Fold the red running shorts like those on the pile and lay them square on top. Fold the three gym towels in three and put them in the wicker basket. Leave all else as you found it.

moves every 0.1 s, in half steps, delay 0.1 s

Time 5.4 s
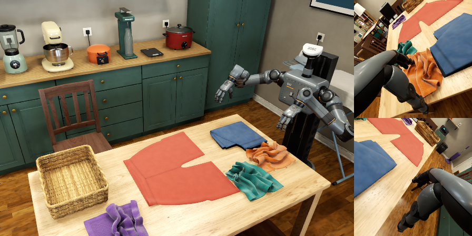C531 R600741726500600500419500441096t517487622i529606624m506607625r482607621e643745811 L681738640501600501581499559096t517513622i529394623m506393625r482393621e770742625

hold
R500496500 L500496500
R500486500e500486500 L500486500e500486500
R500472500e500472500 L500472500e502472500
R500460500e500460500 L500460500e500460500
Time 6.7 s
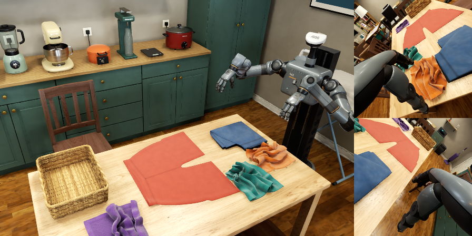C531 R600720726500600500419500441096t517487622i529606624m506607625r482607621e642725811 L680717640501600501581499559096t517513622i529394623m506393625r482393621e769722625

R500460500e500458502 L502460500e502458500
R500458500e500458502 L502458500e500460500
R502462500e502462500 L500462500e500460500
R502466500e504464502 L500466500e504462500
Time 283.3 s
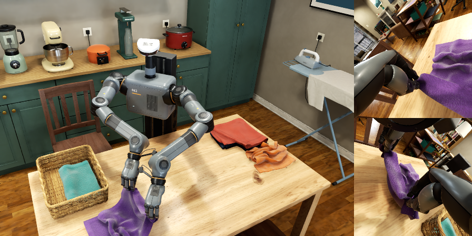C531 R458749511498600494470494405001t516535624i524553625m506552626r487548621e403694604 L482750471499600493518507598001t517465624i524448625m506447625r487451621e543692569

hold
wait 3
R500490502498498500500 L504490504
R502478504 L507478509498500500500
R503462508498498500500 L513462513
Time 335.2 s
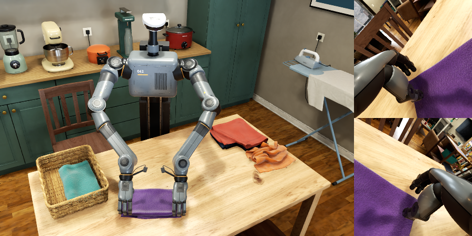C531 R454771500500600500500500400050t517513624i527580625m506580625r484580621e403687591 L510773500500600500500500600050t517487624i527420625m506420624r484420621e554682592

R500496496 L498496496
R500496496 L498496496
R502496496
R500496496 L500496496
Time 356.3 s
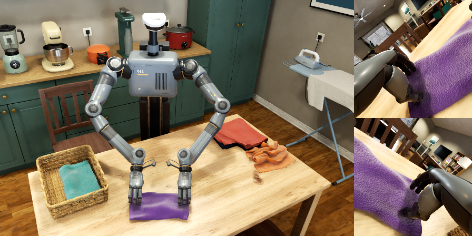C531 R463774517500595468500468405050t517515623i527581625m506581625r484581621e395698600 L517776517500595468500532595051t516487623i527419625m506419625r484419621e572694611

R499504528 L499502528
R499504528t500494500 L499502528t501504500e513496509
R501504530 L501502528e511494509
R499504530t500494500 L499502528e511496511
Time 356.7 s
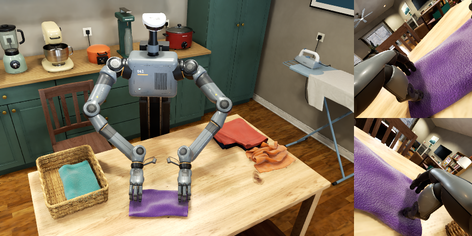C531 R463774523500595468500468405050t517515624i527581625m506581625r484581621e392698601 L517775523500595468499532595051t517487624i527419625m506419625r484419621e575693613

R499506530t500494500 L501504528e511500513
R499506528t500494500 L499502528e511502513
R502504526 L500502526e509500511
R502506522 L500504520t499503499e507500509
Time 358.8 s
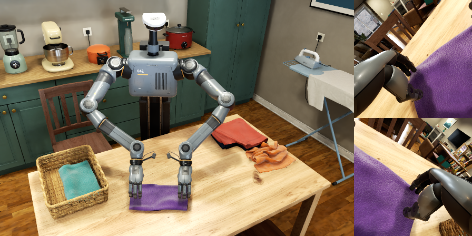C531 R463768522500600491500491400047t517515623i526578625m506579625r485579621e391691597 L517770522500600491500509600047t517485624i526421625m506422625r485422621e575682606

R500498474510500501500 L500498474510500499500
R502498480506500501500 L500498480506500501500
R499500490 L499500490
hold
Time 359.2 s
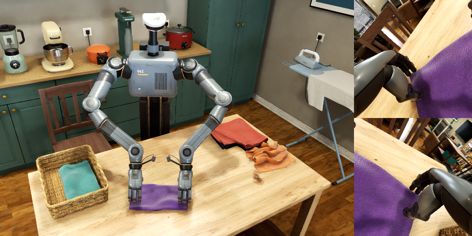C531 R464768516500600500501500400047t517515623i526578625m506579625r485579621e395688594 L517769517500600500500500600047t517485624i526421625m506422625r485421621e571679601

R500498500500500500500
hold
hold
hold
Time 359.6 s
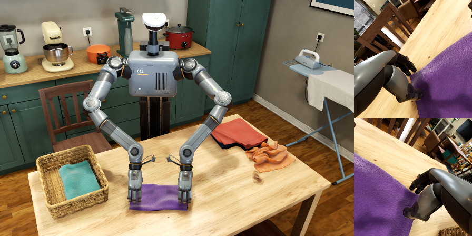C531 R464768516500600500500500400047t517515623i526578625m506579625r485579621e396688594 L517769516500600500500500600047t517485624i526421625m506422625r485421621e571679601

hold
R500504502 L500504502
R500510504 L500508504
R500516504 L500514504
R500520504 L500518504
R500526504 L500524502
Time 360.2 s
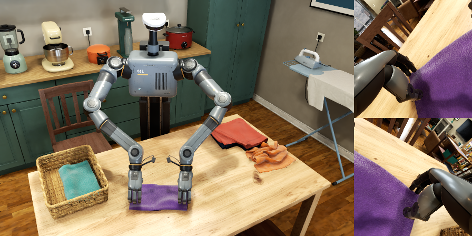C531 R464769516500600500500500400047t517515623i526578625m506579625r485579621e396689594 L517771517500600500500500600047t517485624i526421625m506422625r485421621e570680601

R500528504 L500528502
R500526502 L502526502
R500522500 L500520502
R500518500 L500516500
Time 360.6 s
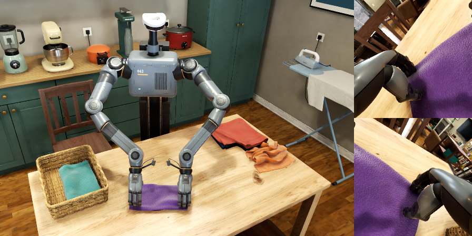C531 R464775517500600500500500400047t517515623i526578625m506579625r485579621e398692595 L517777517500600500500500600047t517485624i526421625m506422625r485421621e569684602

R498512502 L500514500
R498508502
hold
hold
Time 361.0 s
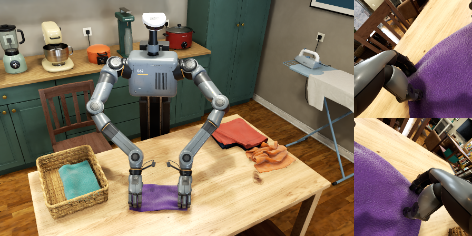C531 R464777517500600499500499400047t517516623i526578625m506579625r485579621e399693595 L517778517500600499500501600046t517485624i526421625m506422624r485421621e568685602

R500506500t500505500i500495500m500495500r500495500 Lt500495500i500505500m500505500r500505500
hold
Ri500495500m500495500r500495500 Li500505500m500505500r500505500
Rt500504500i500495500m500495500r500495500 Lt500495500i500505500m500505500r500505500
Ri499495500m500495500r500495500 Li500505500m500505500r500505500
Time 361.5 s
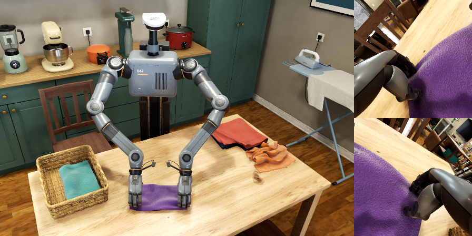C531 R464777517500600499500499400040t517518623i526575625m506574624r485574621e399693595 L517778517500600499500501600040t516483624i526426625m506426625r485426621e568685602

Rt500504500i499494500m500495500r500495500 Lt501495500i499505500m500505500r500505500
Rt500504500i499494500m500495500r500495500 Lt501494500i499506500m500505500r500505500
Rt500505500i499494500m500495500r500495500 Lt501493500i499506500m500505500r500505500
Rt500505500i499493499m500495500r500495500 Lt501497500i499506500m500506500r500505500
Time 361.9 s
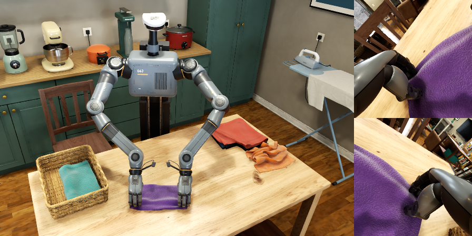C531 R464777517500600499500499400033t517520624i526570625m506569624r486568621e399693595 L517778517500600499500501600034t516482624i526431625m506431625r486432621e568685602

Rt500506500i499493499m500495500r500495500 Li499507499m500506499r500505500
Rt500506500i499493500m500495500r500495500 Li499508499m500506499r500505500
Rt500507500m500495500r500495500 Li499508499m500506499r500505500
Rt500507500i499494500m500495500r500495500 Lt500497499m500505500r500505500
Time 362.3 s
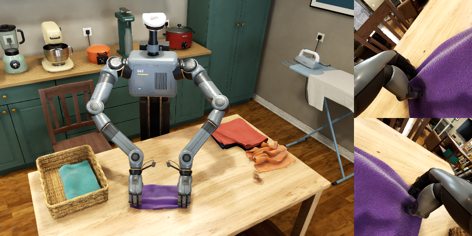C531 R464777517500600499500499400024t517523624i525564625m506563625r486562621e399693595 L517778517500600499500501600029t517482624i525436625m506436625r486438621e568685602

Rt500508499i499492499m500495500r500494500 Li499507499m500505500r500505500
Rt500503499i499492499m500495500r501494500 Li499507500m500506500r500505500
Ri499492499m500494500r501494500 Lm500506500r501506500
Ri499492499m500494499r501494499 Li499508499m500506499r501506500
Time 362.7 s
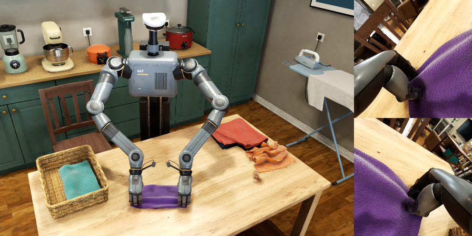C531 R464777517500600499500499400017t516525624i524558626m506559625r487556622e399693595 L517778517500600499500501600025t517482624i525441626m506441625r487444621e568685602

Ri499492498m500494499r501493499 Li499509498m500507499r501506500
Ri499492498m500494499 Li499509498m500507499r500505499
Ri500497499m500494499 Li500504499m500507499
Rm500494499 Lt500493500i500504499m500502499
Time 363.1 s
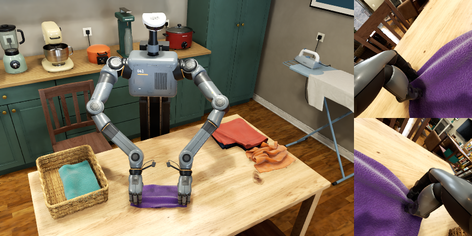C531 R464777517500600499500499400014t516523624i524553625m506554625r487549621e399693595 L517778517500600499500501600020t517483624i524447626m506446626r487451622e568685602

Rt501512498i500495498m500497498 Lt501480497i499510496m500505497
Rt502525494i499487495m500494497 Lt503466491i499517492m500509495
Rt504536488i498480492m500491495 Lt504459486i498522489m500512494
Rt505538485i498478490m500489494
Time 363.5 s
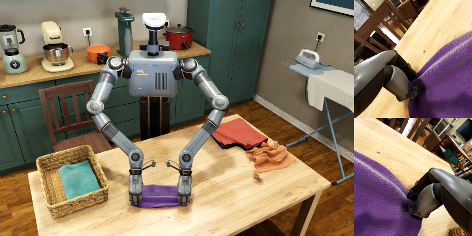C531 R464777517500600499500499400010t516525624i524552625m506552625r487548621e399693595 L517778517500600499500501600012t517478624i524450625m506449624r487452621e568685602

Ri498478489 Li498521490m500511495
Rt505536485i498478489m500488494 Lt504463486m500512494
Rt505536485 Lt504462486m500513494
Rt505536485i498477489 Lt504461486
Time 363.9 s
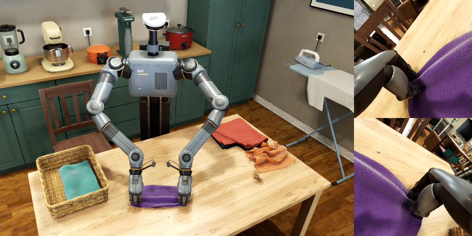C531 R464777517500600499500499400006t516529624i524551625m506551625r487548621e399693595 L517778517500600499500501600009t517476624i524451624m506451625r487452621e568685602

Rm500487494
Rt505537485
Lt504460485
hold
Rm500487493
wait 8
R498504502 L502504500
R498498502e494490495 L502498500
R498488502 L502488502
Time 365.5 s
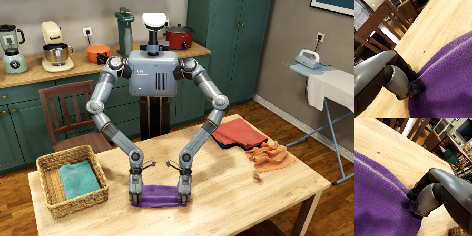C531 R464776517500600500500500400006t516529624i524551625m506551626r487548621e399693595 L517778517500600499500501600008t517476624i524451624m506450625r487452621e568685602

R498478502 L502478502e510478497
R498466504 L504466504
R500460504t505537484 L501460506
R497458506 L501458506
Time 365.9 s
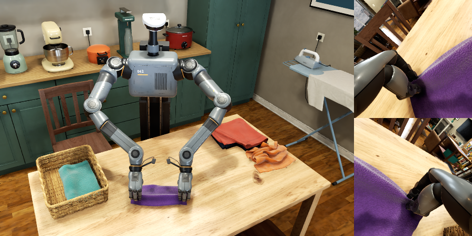C531 R464771518500600500500500400005t516529624i524551625m506551625r487548621e396690594 L517772518500600500500500600008t516475624i524451624m506450626r487452621e570681602

R499460506 L501460506
R501460508 L501460508
R501462508 L501462510
R499466508 L501466510
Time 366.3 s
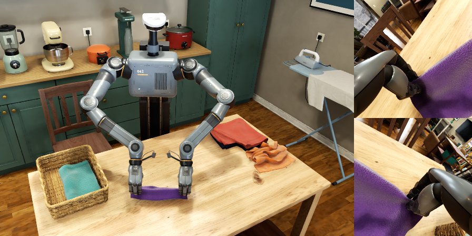C531 R464762519500600500500500400005t516529624i524551625m506551626r487548621e392687594 L517764519500600499500501600008t516475624i524451625m506450626r487452621e574677603

R497470508e486480497 L499470508
R497478508 L499478506
R499486506 L500484504
hold
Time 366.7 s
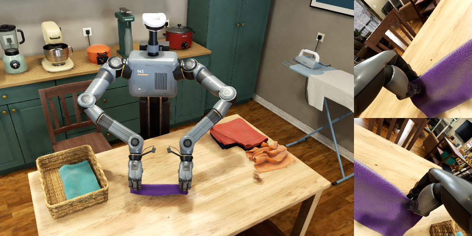C531 R463757521500600500500500400005t516529624i524551625m506551626r487548621e390683594 L517759521500600499500501600008t516475624i524451625m506450626r487452621e576673604

hold
L502500500
hold
R500498500
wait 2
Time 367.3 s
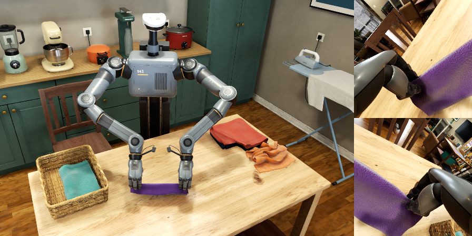C531 R464756521500600500500500400005t516529624i524551625m506551626r487548621e389683594 L517758521500600500500500600008t516475624i524451625m506450626r487452621e577672604

hold
R498488500 L500488500
R498476500498500500500 L500476502498500500500e506480501
R498460502496500500500 L498460502496500500500
R498450504494500499500 L498450504494500499500
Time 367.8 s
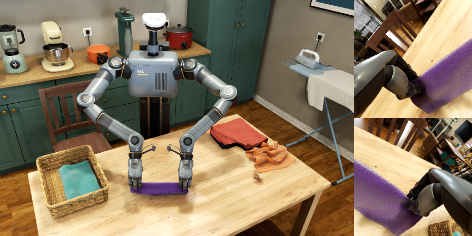C531 R464753521500600499500499400005t516529624i524551625m506551626r487548621e389682593 L517755521500600499500501600008t516475624i524451625m506450626r487452621e577671604

R496440504492500501500 L495438506494500499500
R494432503492500501500e478470500 L494430503492500499500
R492430503492500499500e478466500 L492428503492502499500
R489434505492502499500 L489434505492502501500
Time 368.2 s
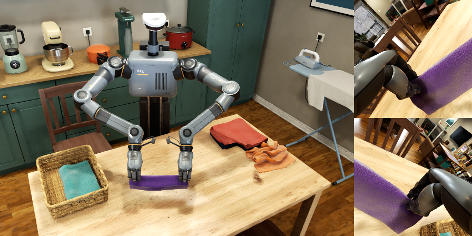C531 R463741521500600494500494400005t516530624i524551625m506551626r487548621e384677594 L516743522500600494499506600008t516475624i524451625m506450626r487452621e580665606

R485436509492508501500 L484436502492506501500
R479438512492512501500 L478440500492514501500
R466440519492516501500 L466438495492518501500e500474498
R457442526492520501500m500486493 L455442492492520501500e493474489
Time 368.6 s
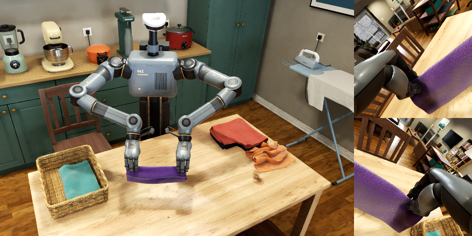C531 R459727523499599487495487401005t515530624i524551625m506551626r487548621e380671595 L513729522499599488505512599007t517474624i524450625m506450626r487452621e583660607

R449448531494522501500e464476521 L443448489492522499500e488482481
R445456533494522501500e464476523 L437456486492522499500e480490478
R445468531494522501500e466480525 L437464484492522501500e478494476
R447480529494522501500 L437478486494522503500e476500476
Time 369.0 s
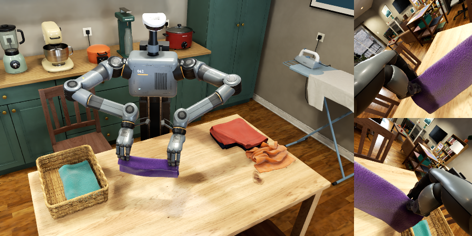C531 R449716529496598482480482404005t514530624i524551625m506552626r487549621e372666599 L501718519497598482520518596007t517473624i524450625m506450626r487452621e580656604

R451486528496522502500 L437486488494522503500e474502475
R451490526498522502500 L439492488496524502500i498522489
R451492526498524502500 L437492488496524502500
R451496526498524502500 L433494488496524502500t503463485
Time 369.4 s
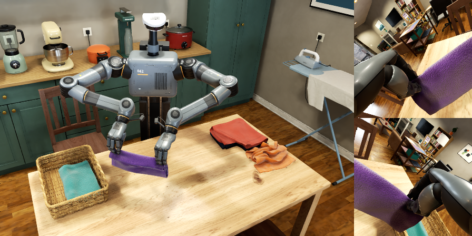C531 R438712535492598479465478409005t513530623i524551625m506552627r487549621e366665604 L487714516492598480535522591007t518473624i524450625m506450626r487452621e574656599

R449496525498524504500 L429494487498524502500
R449496525498524504500 L429496487498524502500
R456496522498522502500 L435496488496520502500
R464498519498518500500e487492515 L447498491496518502500
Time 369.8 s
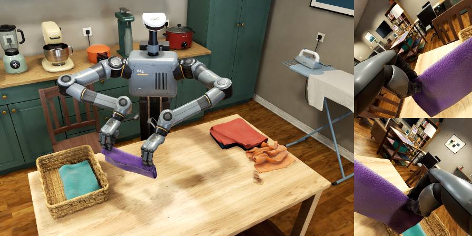C531 R427711540487597479450476417005t513530623i524550625m506552627r487549622e362664609 L472713513487597480550524583006t519473624i524450625m506450626r487452621e565656593

R472500516498512502500e491492511 L461498492498514502500
R481498510500508502500e493492507 L472498493498508502500
L486498497500504500500
R498500502500502500500 L496500502500502500500
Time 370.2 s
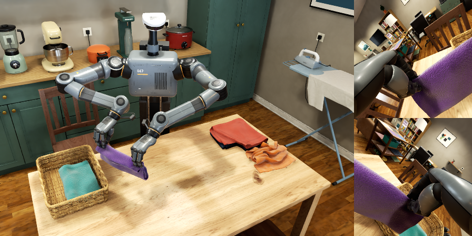C531 R420711543485597479442474423005t512530623i524550625m506552627r487549622e360663612 L463713511484597479558526577006t520472624i524449625m506450626r487452621e559657589

L502498500
R502500500
L500498500
hold
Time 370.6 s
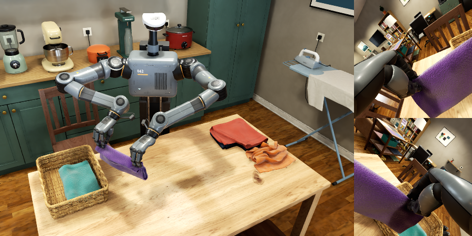C531 R420711543484597480441474423004t512530623i524550625m506552627r487549622e360663612 L462713511484597479558526577006t520472624i524449625m506450626r487452621e559657589

R498498502
R500498502
hold
hold
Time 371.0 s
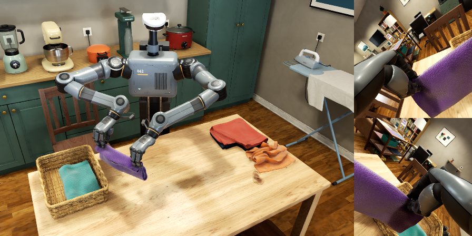C531 R420711544484597480441474423004t512530623i524550625m506552627r487549622e360663612 L462713511484597480558526577006t520472624i524449625m506450626r487452621e558657589

hold
hold
hold
B500500498
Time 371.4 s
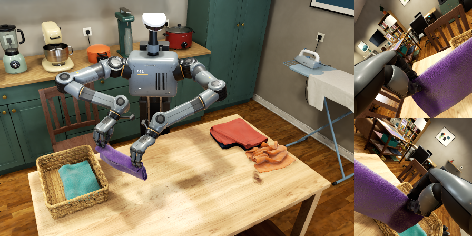C531 R420711544484597480441474423004t512530623i524550625m506552627r487549622e360663612 L462713511484597480558526577006t520472624i524449625m506450626r487452621e558657589

B500500488
B500500470
R496500502 L496500502500502500500 B500500452
B500500439
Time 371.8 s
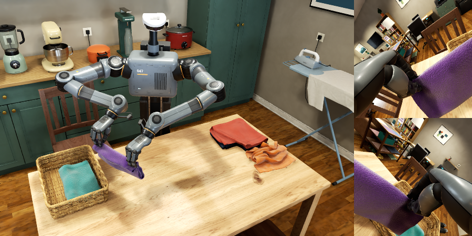C531 R414711546483597481437474426004t512530623i524550625m506552627r487549622e358663615 L454713512483597480562526574006t520472624i524449625m506450626r487452621e555657586

R492500503 L492498503 B500500432
Rt509537485 L496498502 B500500430
B500500433
B500500440
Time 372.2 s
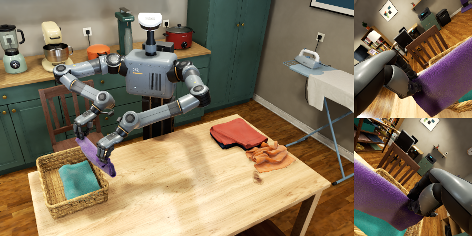C531 R387711561480597484424474440004t511530623i524550625m506552627r487550622e348663639 L420713519480597484576526559006t521472624i524449625m506451626r487452621e536657572

B500500452
B500500467
R502500498 L504500498 B500500486
R506498497 L508500497
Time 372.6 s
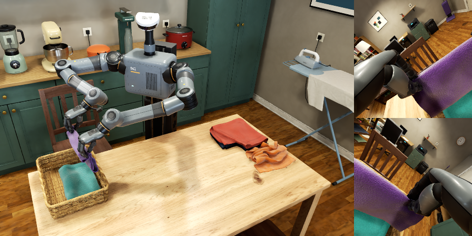C531 R373711574478597487417475451004t510530623i524549625m506553627r487550622e344663658 L400713528478597487583526549005t521472624i524449625m506451626r487452621e520657564

hold
hold
hold
hold
